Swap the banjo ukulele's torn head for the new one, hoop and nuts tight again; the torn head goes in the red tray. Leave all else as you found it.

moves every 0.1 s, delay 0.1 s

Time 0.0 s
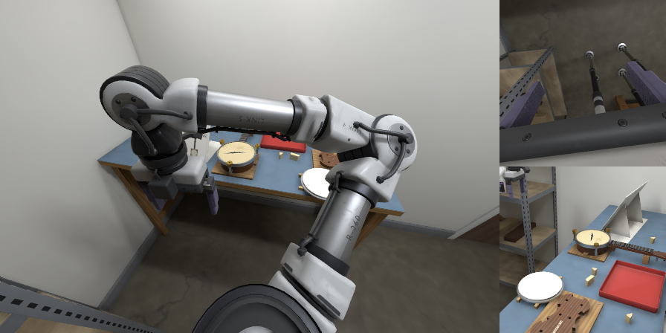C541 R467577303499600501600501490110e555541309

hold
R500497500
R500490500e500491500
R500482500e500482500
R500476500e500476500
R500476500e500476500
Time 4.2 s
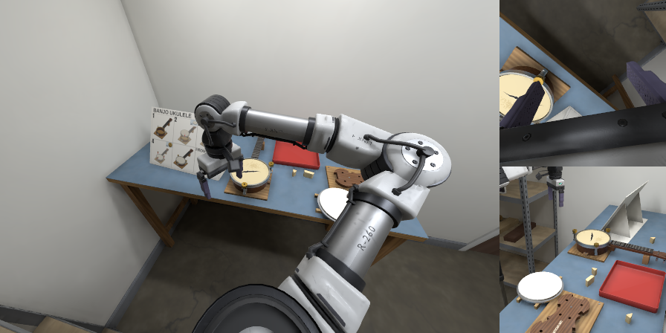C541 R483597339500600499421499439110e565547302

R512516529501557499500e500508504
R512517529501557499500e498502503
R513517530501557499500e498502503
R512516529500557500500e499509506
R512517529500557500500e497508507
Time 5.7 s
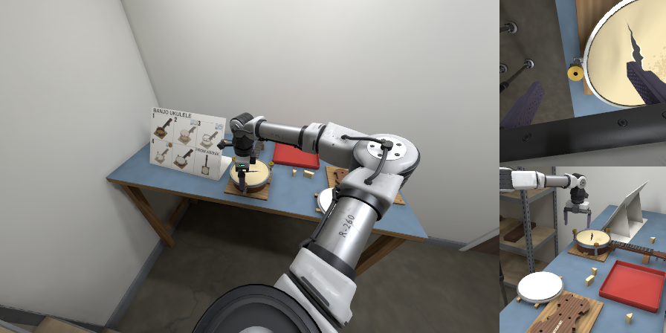C541 R496620370500600500508500600110e561550308

R500501499500500500460
R500508495500500500460
R500515492500501500460e504509500
R500520493500501500460
R500520496500501500460
R499517497500501500460
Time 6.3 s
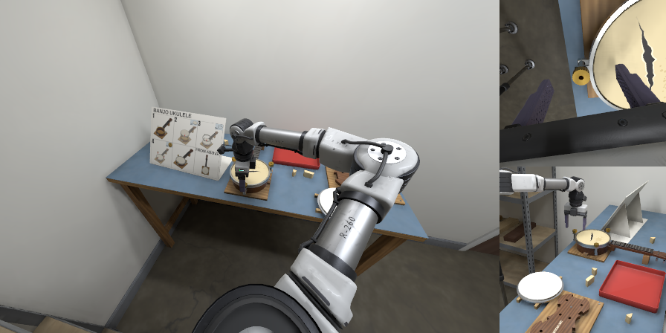C541 R496625367500600500509500600076e563553308

R499511499500500500460
R500505500500500500460
R500502500500500500460
R500501499
hold
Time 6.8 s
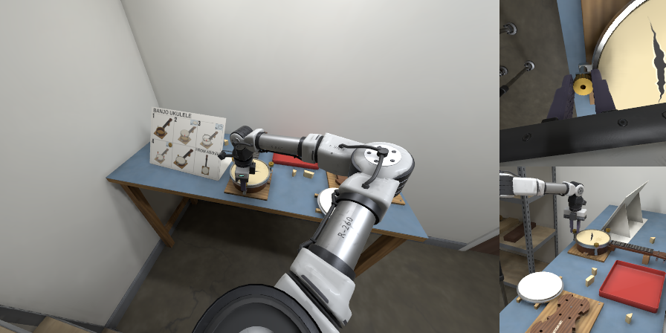C541 R496630367500600500509500600023e563555309

hold
R500501500500496500500
R500501500500476500500
R500501500500453500500
R500501500500441500500
R500501500500438500500
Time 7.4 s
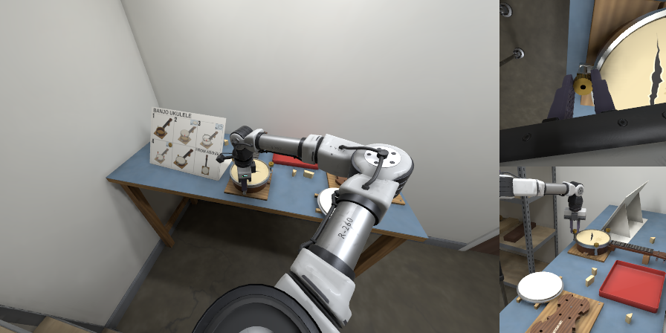C541 R496630367500600500478500597022e563557309

R500501501500438501500
R499501501500438501500
R499501502500438501500
R499501502501438501500
R498501502501438501500
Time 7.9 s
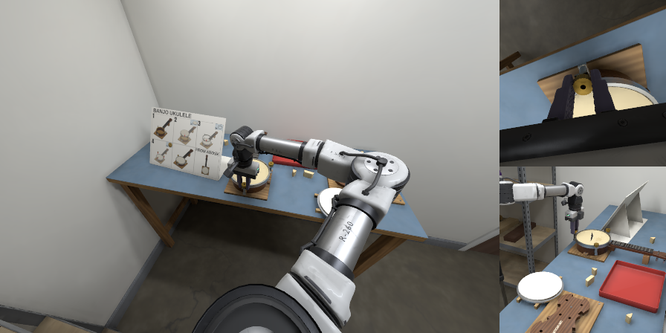C541 R496630367501600500403501526022e565562309

R498501502501437501500
R497501502500437501500
R497501502500438501500
R497501502500438501500
R496501501500438501500
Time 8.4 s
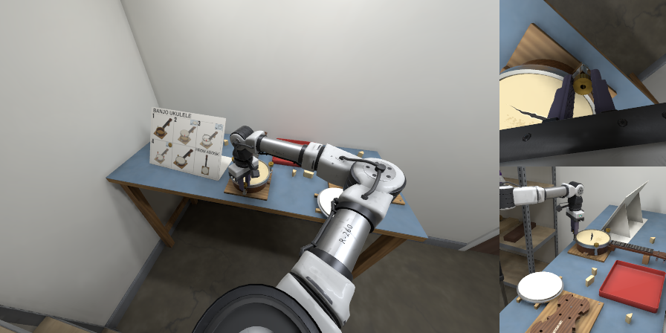C541 R496630367501600500433501426022e565566309

R496500501500437501500
R496500501500437501500
R496500500500438502500
R496500500500438502500
R496500500499437501500
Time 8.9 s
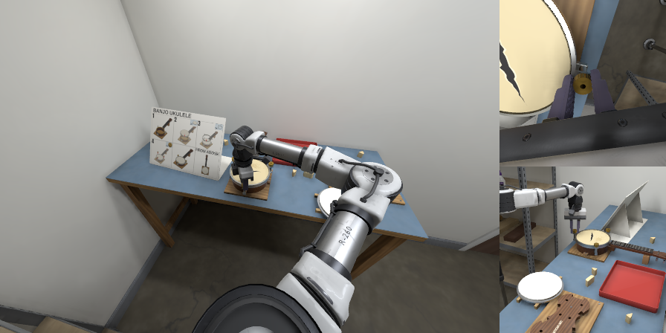C541 R496630367501600500534500406022e566569309

R496500500499437501500
R496500499500438501500
R497500499500438501500
R497500499499438501500
R497500499499442501500
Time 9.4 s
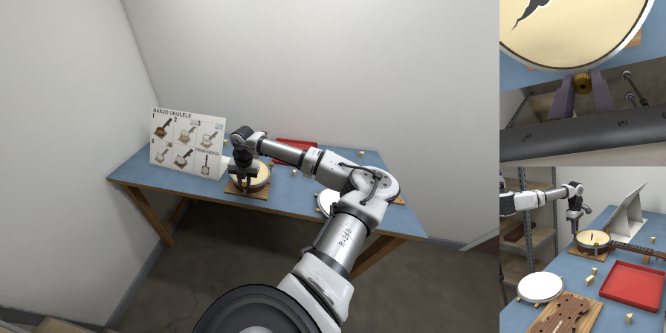C541 R496630367501600501599499487022e566571309

R497500499500462501500
R497500499500484500500
hold
hold
R498500499500499501510
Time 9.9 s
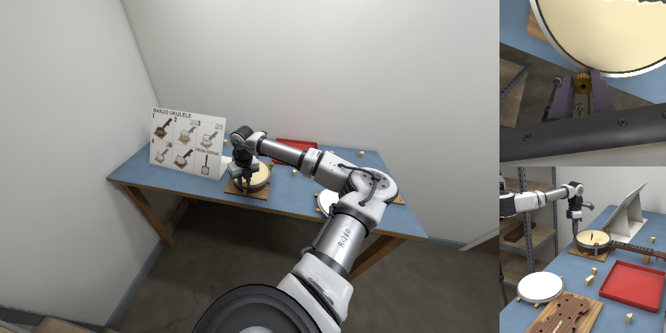C541 R496630367501600500591499541022e566573310

hold
hold
hold
R500500500500504500500
R500500500500524500500
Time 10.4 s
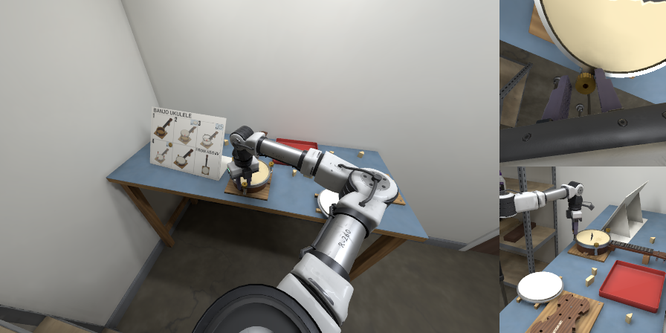C541 R496630367500600501591500542032e566573310

R500500500500546500500e500500500
R500500500499559500500
R500500500499561500500
R500500500500561499500
R500500500500561499500
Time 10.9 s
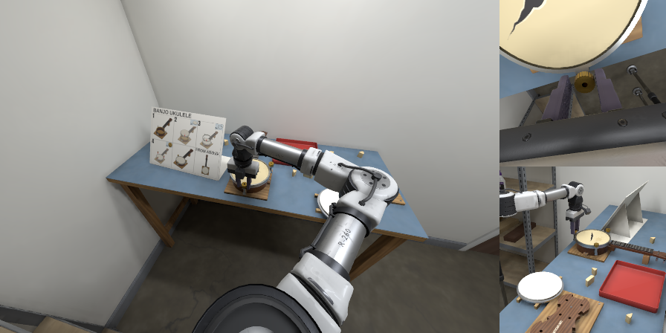C541 R496630367500600500591500458032e566572310

R500500500500562500500
R500500501500562500500
R501500500500561500500e501498499
R500500500500561500500
R500500500500561500500
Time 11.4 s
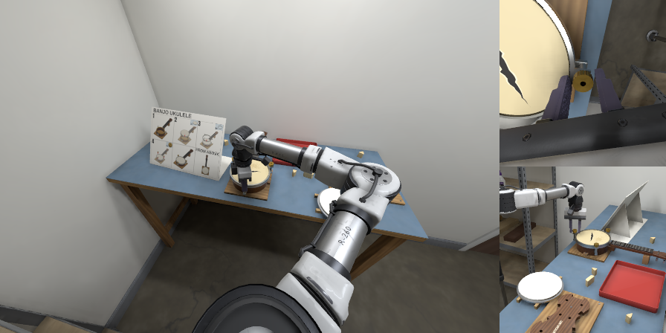C541 R496631367500600500504500400032e566569310

R500500500500561500500
R500500500500562500500
R500500500500562499500
R500500500500561499500
R500500500500561500500
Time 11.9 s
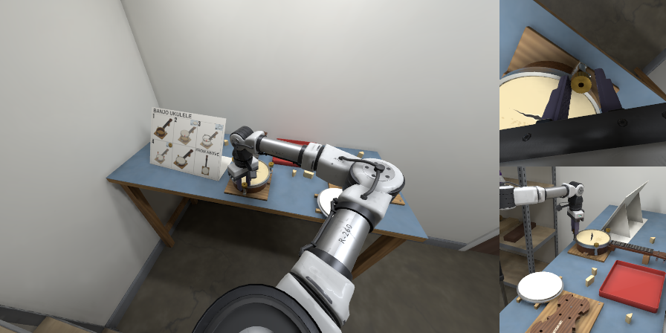C541 R496631367500600500413500450032e565566309

R501500500500561500500e499494499
R500500500500561500500
R500500500500561499500
R500500500500562499500
R500500500500562500500
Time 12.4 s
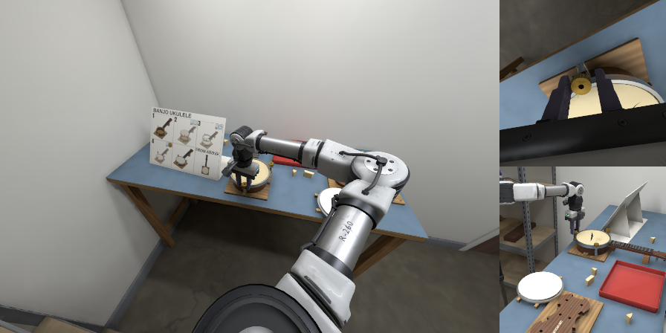C541 R496630367501600500416500553032e564561309

R500500500500561500500e498492499
R500500500500561500500
R500500500500558500468
R501500500500537500500
R500500500500515500500
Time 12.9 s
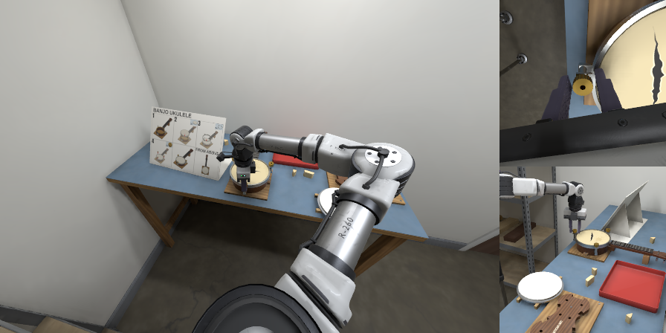C541 R496630367500600501504499600032e563555308

R500500500
hold
hold
R500500500500496500500
R500500500500475500500
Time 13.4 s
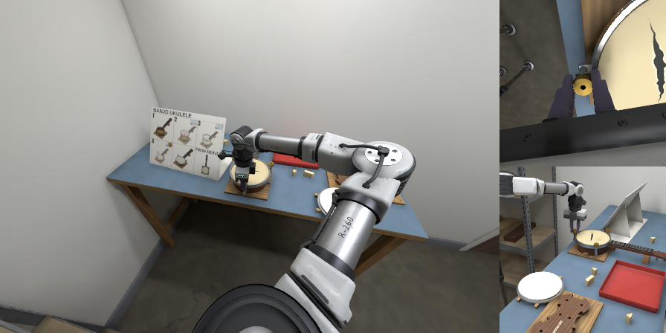C541 R496630367500600501509499600022e563555308

R500500500500453500500
R500500500500441500500
R500500500500439500500
R500500501500439500500
R499500501500439500500
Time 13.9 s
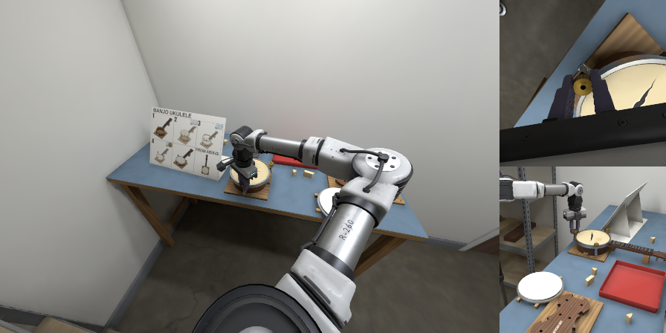C541 R496630367500600500430500571022e564558309

R499500502500439500500
R499500502500438500500
R498500502500438501500
R498500502500438501500
R497500502500439501500
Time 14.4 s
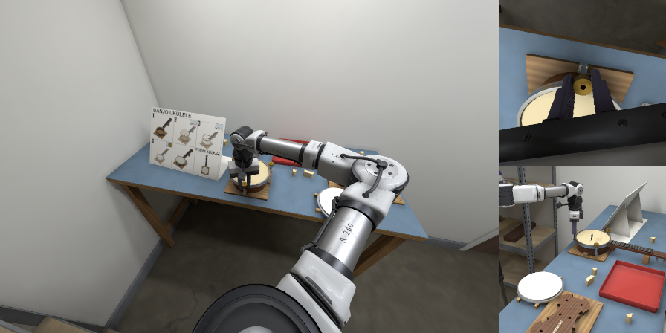C541 R496630366501600500404501471022e565563309

R497500502500439501500
R496499502500438501500
R496499502500438501500
R496499501500438502500
R496499501500438502500
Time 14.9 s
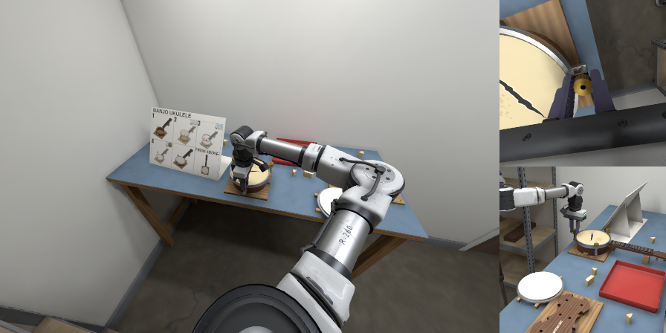C541 R497630367502600500481501402022e565567309

R495499500500438501500
R495499500500438501500
R495499499499438501500
R496499499499439501500
R496499499499439501500
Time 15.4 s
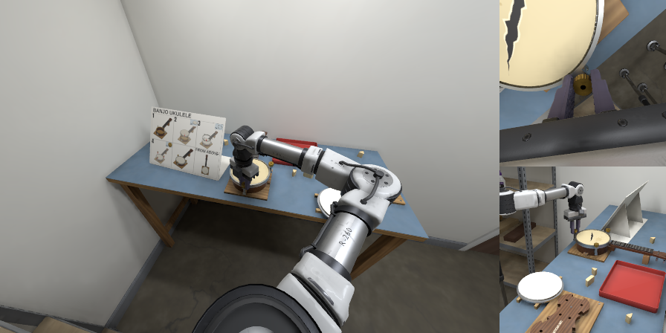C541 R496630367501600501579500438022e566570309

R496499498499438501500
R496499498499438501500
R497499498499442500500
R497499498499462500500
hold
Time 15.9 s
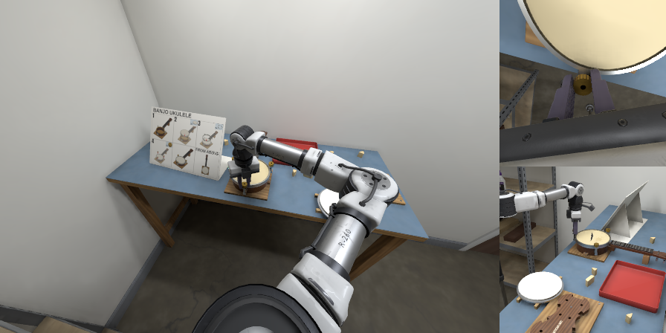C541 R496630367501600501593499537022e566572310

hold
hold
R498499498500500500510
hold
hold
hold
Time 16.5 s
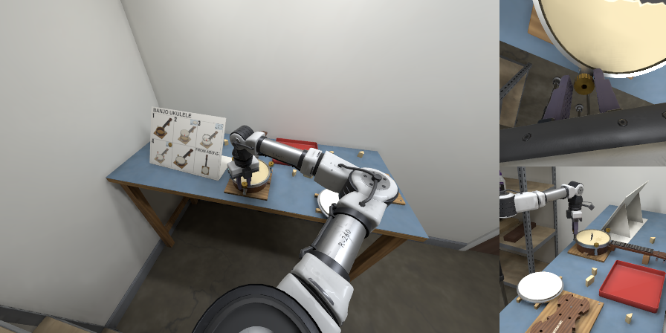C541 R496630367500600501591499542032e566573310

R500500500499513500500
R500501501499536500500e499501501
R500500500500554500500
R500500500500561500500
R501500500500562500500
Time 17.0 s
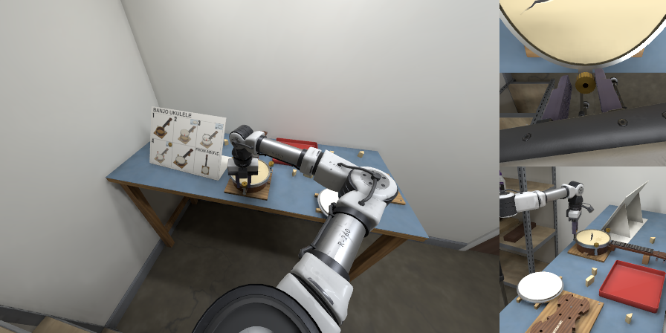C541 R496629367500600500599500489032e566572310

R500500500500561500500
R500500500500561500500e501497499
R500500500500561500500
R500500500500562500500
R500500500500562500500
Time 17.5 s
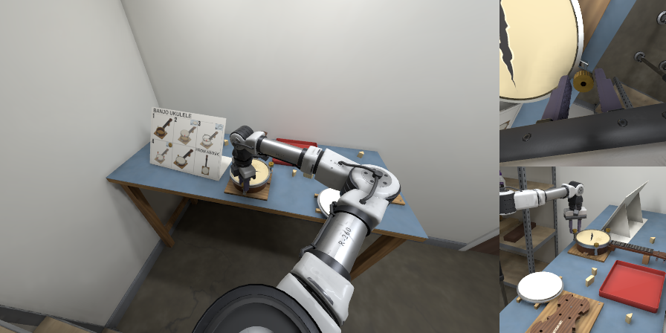C541 R496630367500600500536500407032e566570310

R500500500500561499500
R500500500500561500500
R500500500500561500500e499496500
R501500500500561500500
R500500500500561500500
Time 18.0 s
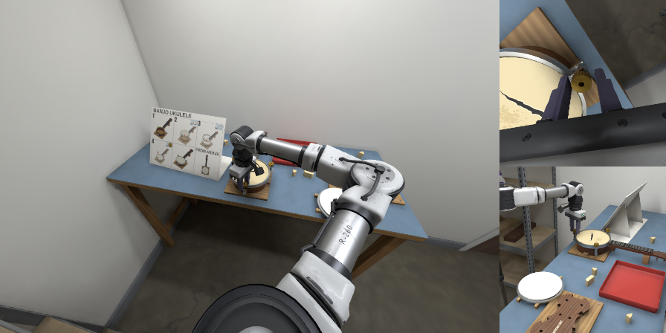C541 R496630367500600500434500425032e565567309

R500500500500562500500
R500500500500562500500
R500500500500561499500
R500500500500561499500e498493500
R500500500500561500500
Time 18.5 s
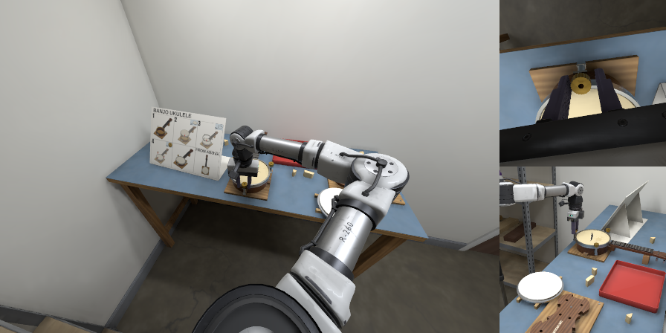C541 R496630367501600500403500524032e565562309

R500500500500562500500
R500500500500561500500
R500500500500561500500
R500500499500561500500
R500499500500549500468
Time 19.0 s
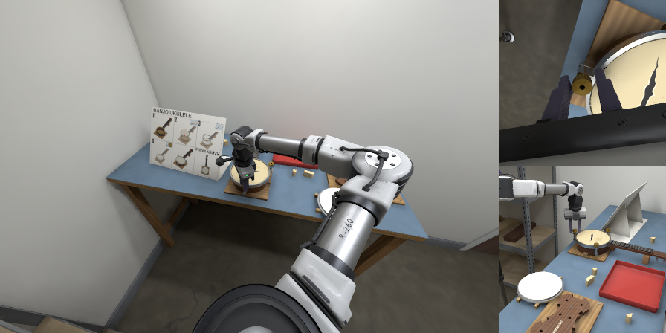C541 R496630367500600501476500597032e564557309

R500500500500525500500
hold
hold
R500499500500500500500
hold
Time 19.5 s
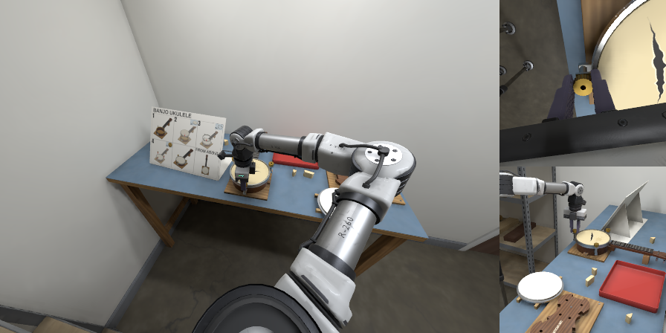C541 R496630367500600501509499600022e563554308

R500499500499487500500
R500499500499464500500
R500499500500446500500
R500499500500439500500e505516501
R500499501500439501500
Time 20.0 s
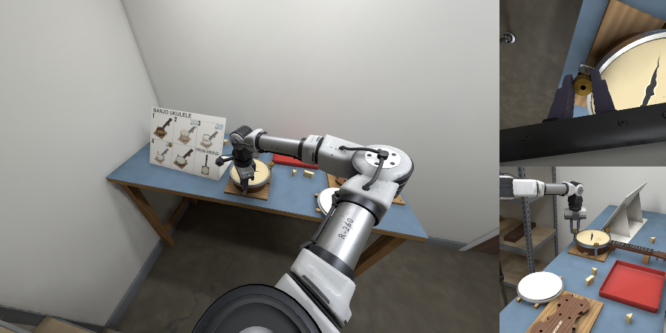C541 R496630367501600500457500590022e563557309

R500499501500439501500
R499499502500439500500
R499499502500438500500
R499499502500438501500
R498499502500438501500
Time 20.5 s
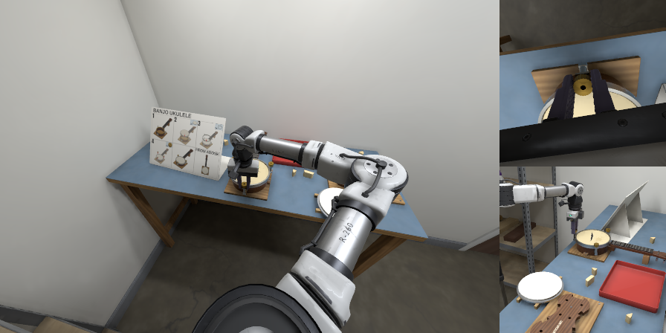C541 R496630366501600500400501503022e565563309

R498499502501439501500
R497499502501439501500
R497499502500438501500
R496499502500438502500
R496499501500438502500
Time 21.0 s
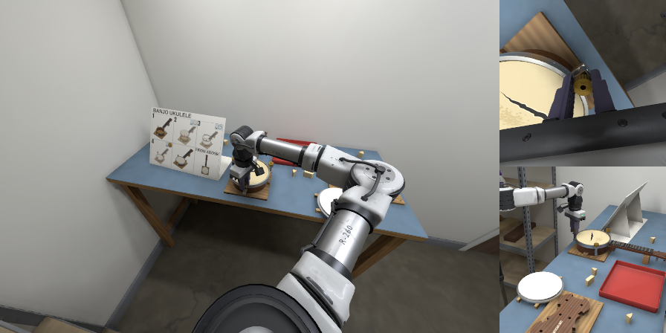C541 R497630367502600500451501413022e565567309

R496499501500438502500
R495499501500438501500
R495499500500439501500
R495499500499439501500
R495499499499438501500
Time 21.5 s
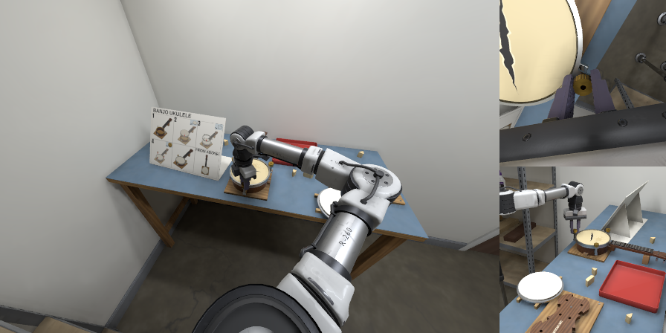C541 R497630367501600501554500416022e566570309

R496499499499438501500
R496499499499438501500
R496499498499438501500
R497499498499438501500
R497499498499451500500
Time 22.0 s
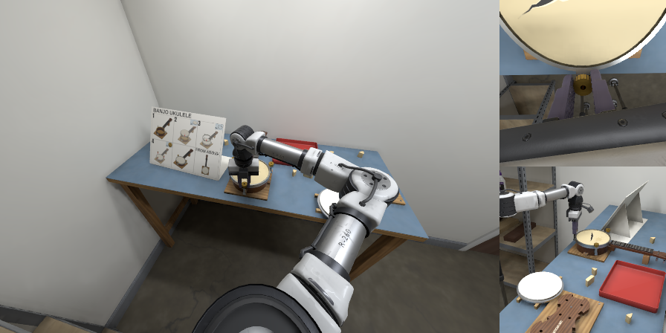C541 R496630367501600501600499510022e566572310

R497499498499475500500
hold
hold
R498499498500499501510
hold
